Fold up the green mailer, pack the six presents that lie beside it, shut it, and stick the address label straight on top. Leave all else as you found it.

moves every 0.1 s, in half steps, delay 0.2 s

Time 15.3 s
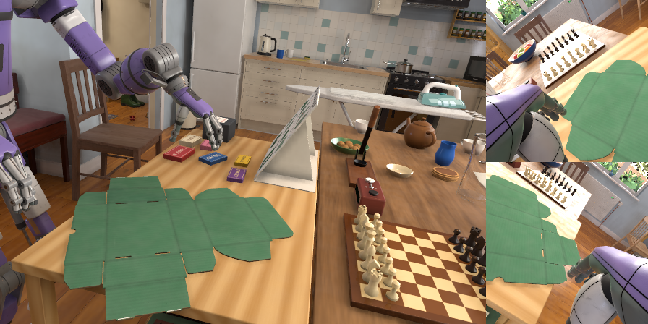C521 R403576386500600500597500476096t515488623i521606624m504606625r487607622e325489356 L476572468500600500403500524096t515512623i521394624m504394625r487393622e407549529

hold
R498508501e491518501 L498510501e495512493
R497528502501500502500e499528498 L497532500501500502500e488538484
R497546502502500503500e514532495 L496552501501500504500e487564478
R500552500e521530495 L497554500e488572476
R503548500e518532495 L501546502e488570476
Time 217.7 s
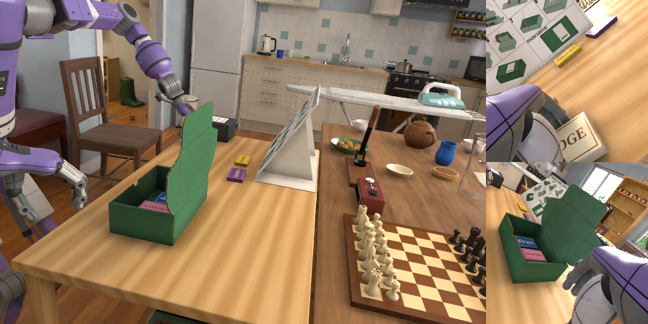C521 R428577381522596514582473551052t515513625i521580625m504580625r487581622e334503353 L463606572501600500405501532062t515493625i521415626m504417626r488416621e392505598

Lt500496500i500504500m500506500r500505500
Lt500501500i501504500m500501500r500505500
Li501505500r500499500
Li500505500r500499500
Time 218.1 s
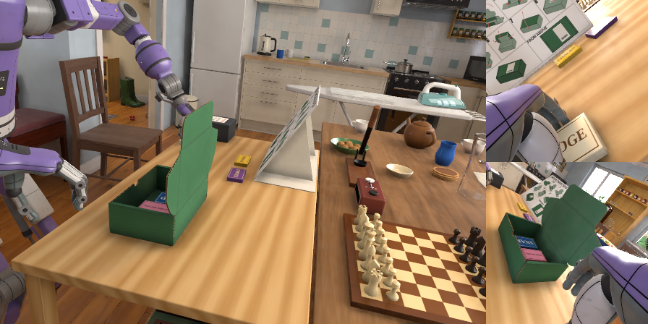C521 R428577381522596514582473551052t515513625i521580625m504580625r487581622e334503353 L463606572501600500405501532054t515490625i520419626m504422626r488422621e392505598

Li500506500
Lt500496499i500502499m500502499
Lt500489499i500505499m500504499r500501500
Lt501482499i499508499m500505499r500502500
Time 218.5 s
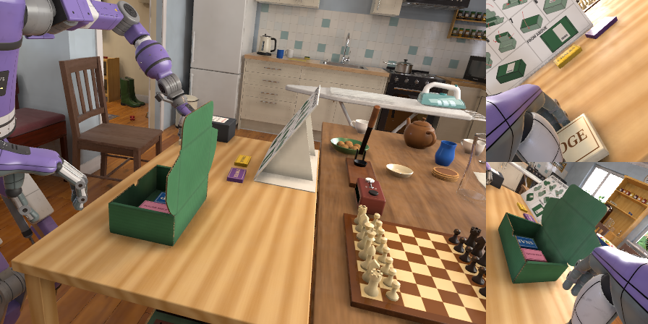C521 R428577381522596514582473551052t515513625i521580625m504580625r487581622e334503353 L463606572501600500405501532054t515492625i521424626m504422626r487422622e392505598

Lt501482498i499510498m500505499
L500498500t501481498i500512498m500507499r500502500
L500492500m501508499r500503500
L500482500
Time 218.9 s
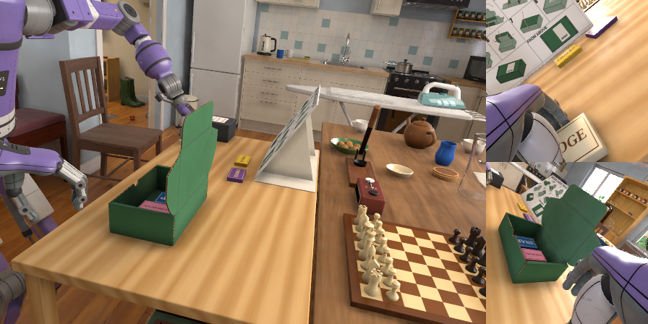C521 R428577381522596514582473551052t515513625i521580625m504580625r487581622e334503353 L463606572501600500405501532050t516489624i521424625m504424625r487423622e392505598

L500462500
L500448500
L498462500
hold
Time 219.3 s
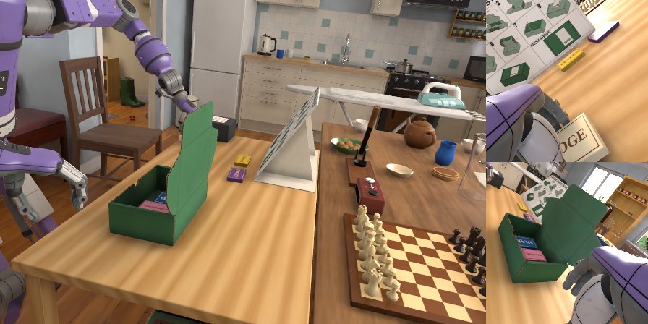C521 R428577381522596514582473551052t515513625i521580625m504580625r487581622e334503353 L463601572501600500405501532050t516489625i522425625m504424626r487424622e391502598

L500500498
hold
L500494494500504500500
L501472462500516500500
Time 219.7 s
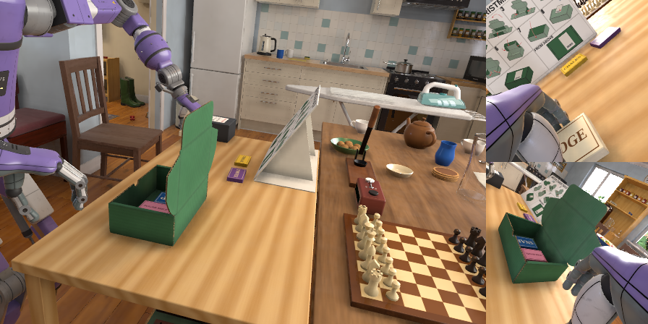C521 R428577381522596514582473551052t515513625i521580625m504580625r487581622e334503353 L463598572501600500405501532050t516489625i522425625m504424626r487424622e390498598

L501452424500530500500
L501456394500536500500
L500474382500536500500
L501484378500536500500
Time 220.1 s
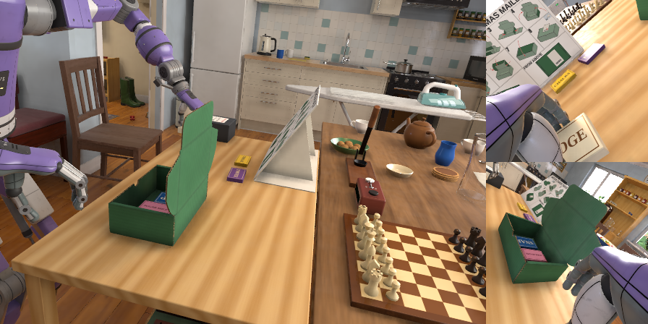C521 R428577381522596514582473551052t515513625i521580625m504580625r487581622e334503353 L463591561501600500411501546050t516489625i522425625m504424626r487424622e391494597

L501486376500538500500
L501486378500536500500
L501486378498536500500e536600474
L501486376498536500500e545600461
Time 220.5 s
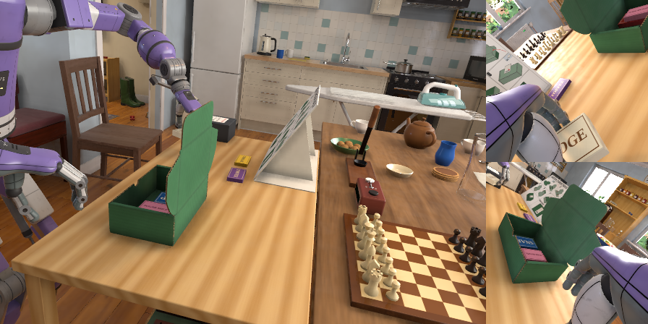C521 R428577381522596514582474551052t515513625i521580625m504580625r487581622e334503353 L463588535501600500426500568050t516489625i522425625m504424626r487424622e395506597

L502484380498536500500t499481498m500507498r501503499e554592448
L501484376500536500500e561586434
L501486376500534500500
L501482378498532500500
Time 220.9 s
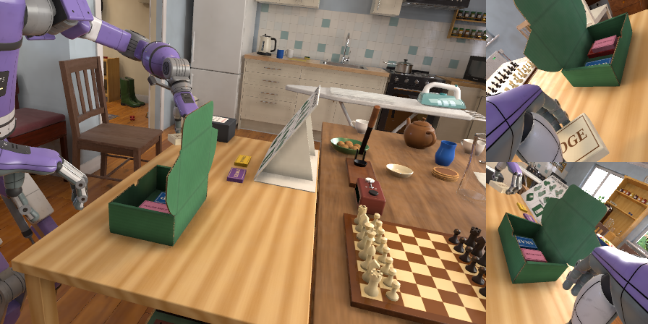C521 R428577381522596514582473551052t515513625i521580625m504580625r487581622e334504353 L464584509500600499447501585050t516490625i522425625m504425625r488425622e404527589

L501482378498532500500
L504482380500532498500
L505484378500530498500
L507488376500530500500
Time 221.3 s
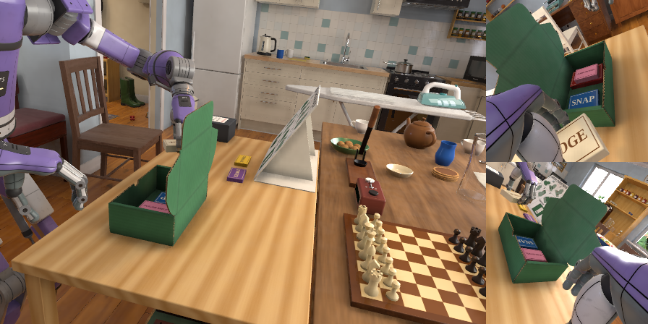C521 R428577381522596514582474551052t515513625i521580625m504580625r487581622e334504353 L464581483500600499469501595050t516490625i522425625m504425625r488425621e418541571

L506502380500530500500
L505540402500536500500
L505578430498538500500
L503588460498534498500
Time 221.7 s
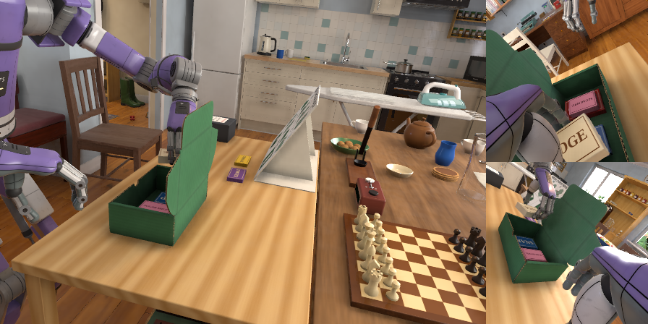C521 R428577381522596514582474551052t515513625i521580625m504580625r487581622e334504353 L466581457500600500492500600050t516490625i522425625m504425625r488425621e430545547

L501580482498526498500
L500558496498516500500
L500540500500510500500t500485499i499508499m500505499r500501500
L500520502t500495500i500503500m500502500
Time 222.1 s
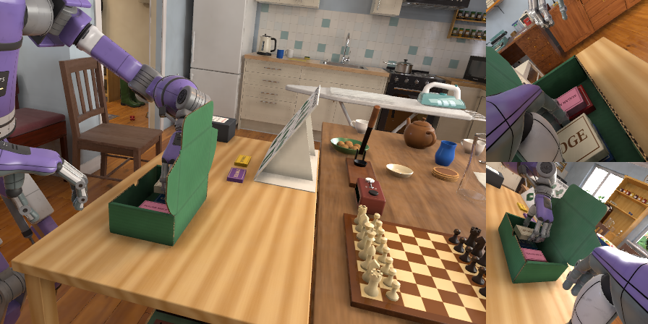C521 R428577381522596514582474551052t515513625i521580625m504580625r487581622e334504353 L466598449500600499515501599050t516490625i522425625m504425625r488425621e430550533

L500506500t500501500i500499500m500499500r500499500
Lt500501500i500499500m500499500r500499500
Lt500501500i500498500m500498500r500498500
Lt500502500i500498500m500497500r500497500
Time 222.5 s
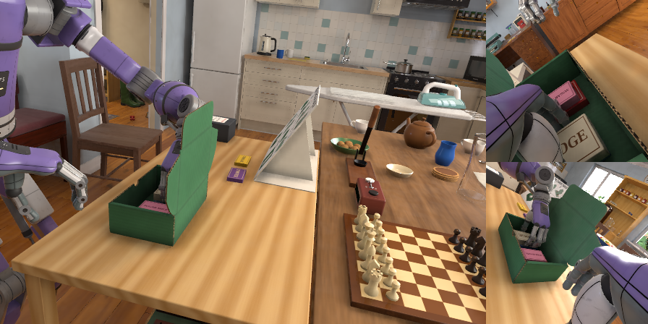C521 R428577381522596514582473551052t515513625i521580625m504580625r487581622e334504353 L466602449500600499518501598053t516492625i521424626m504424626r488424622e430551531

Lt500505500i500493500m500493500r500492500
Lt500506500i500490500m500490500r500490500
Lt499502500r500492500
Lt499498500
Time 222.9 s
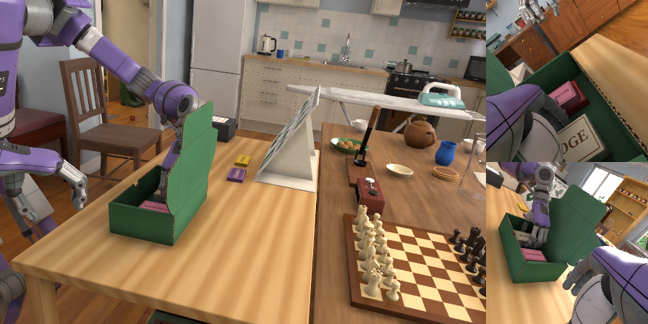C521 R428577381522596514582473551052t515513625i521580625m504580625r487581622e334504353 L466602449500600499518501598062t516495625i521418626m504418626r488418622e430551531

hold
hold
L500458502500476500500
L500418506500452500500t500499500i500501500m500501500r500501500
L499398512500442500500t500498500e508474555
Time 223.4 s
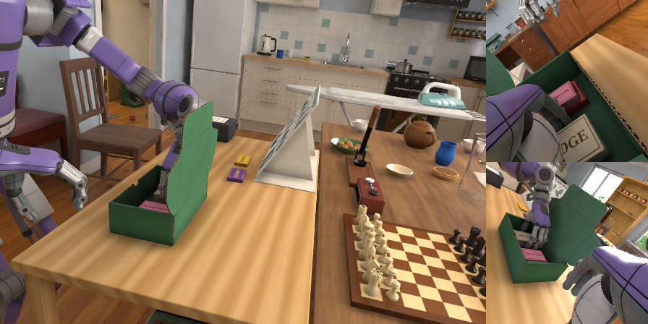C521 R428577381522596514582473551052t515513625i521580625m504580625r487581622e334504353 L466602449500600499518501598068t515495625i521413626m504412626r488412622e430551531

L498406522500442500500t500492500i499504500m500503500
L497422546500446500500t500499500i499500500m500501500
L497442572500450502500i500499500m500499500
L505476597500460502500
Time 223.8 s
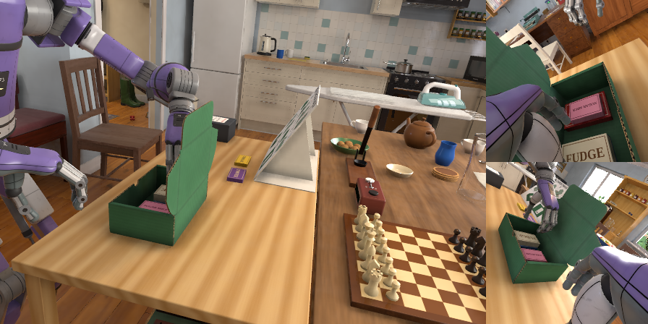C521 R428577381522596514582473551052t515513625i521580625m504580625r487581622e334504353 L466583452501600500480501598063t515492625i521414626m504414626r488413622e431547541

L516504613500470502500
L530516618500472502500
L546514618500468500500
L558512612500464500500
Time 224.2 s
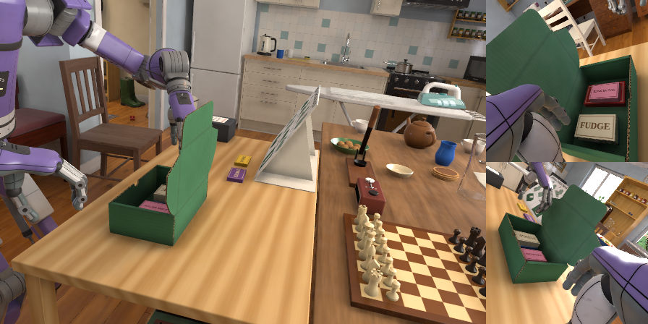C521 R428577381522596514582473551052t515513625i521580625m504580625r487581622e334504353 L467576471501600499452501588065t515493625i521414626m504413626r488413622e425544559

L565510605500462500500
L571512603502462500500
L573514599502460500500
L575518596500460500500
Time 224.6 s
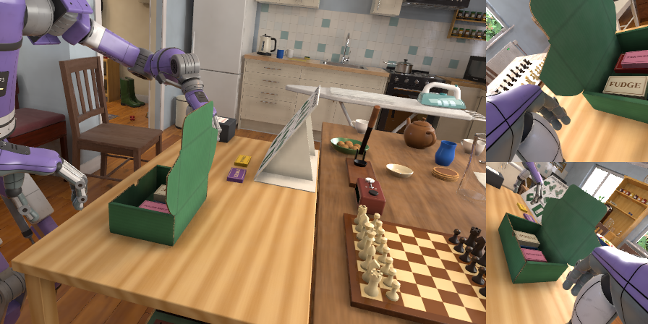C521 R428577381522596514582473551052t515513625i521580625m504580625r487581622e334504353 L479579495501600499431501572065t515493625i521414626m504413626r488413622e417539573

L580520592500462500500e502492504
L586528590502462500500e511498491
L585534580502464498500
L581554570500462498500
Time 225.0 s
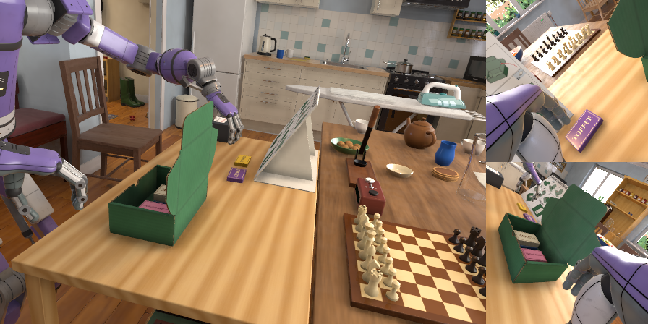C521 R428577381523596514582473551052t515513625i521580625m504580625r487581622e334504353 L495583516500600499413500549065t515493625i521414626m504413626r488413622e416537576

L570564559500462498500
L542546533502476498500
L515516509
hold
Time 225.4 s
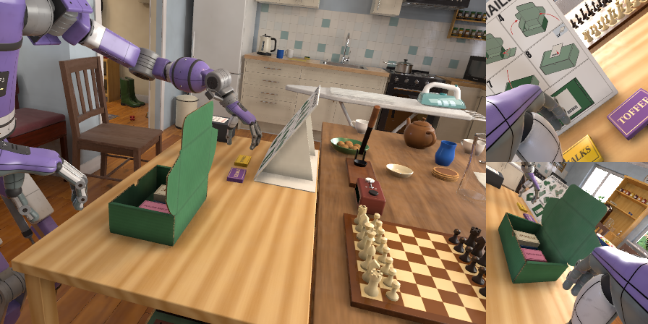C521 R428577381522596514582473551052t515513625i521580625m504580625r487581622e334504353 L511593532500600499403500524065t515493625i521413626m504413626r488413622e420541569

L500500498500500500500
L500502498
hold
hold
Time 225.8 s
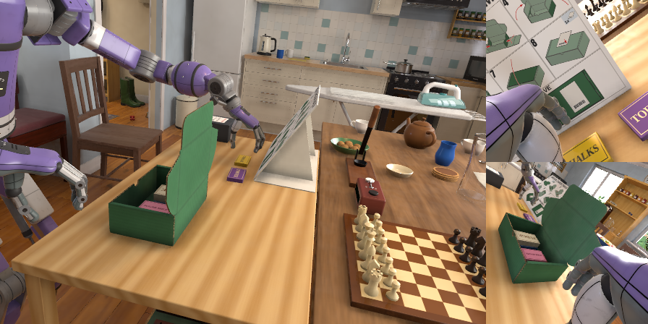C521 R428577381522596514582473551052t515513625i521580625m504580625r487581622e334504353 L513595534500600500402500520065t515493625i521413626m504413626r488413622e421541567

hold
L500520502
L500540506
L500550504
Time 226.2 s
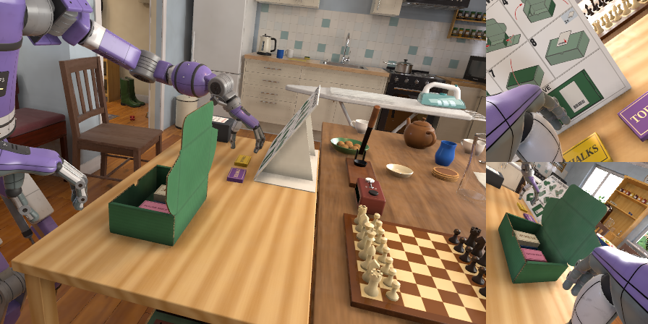C521 R428577381522596514582473551052t515513625i521580625m504580625r487581622e334504353 L513595533500600500402500520065t515493625i521413626m504413626r488413622e421541567

L500544502t500499500i500502500m500503500r500503500
L500532500t500496500i500504500m500505500r500505500
L500518500m500505500r500505500
Li500504500m500504500
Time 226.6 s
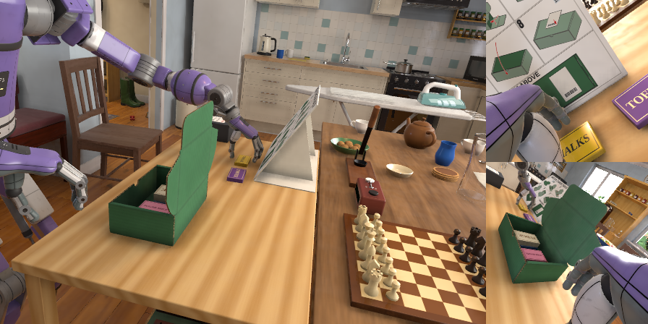C521 R428577381522596514582473551052t515513625i521580625m504580625r487581622e334504353 L513605534500600500402500520063t515493625i521415626m504414626r488415622e420545565

Lt500501500i500500499m500501500
Lt500496499i500502499m500502499r499505500
Lt500499500i500502500m500503500r499502500
Lt500496500i500505501m500505500r500505500
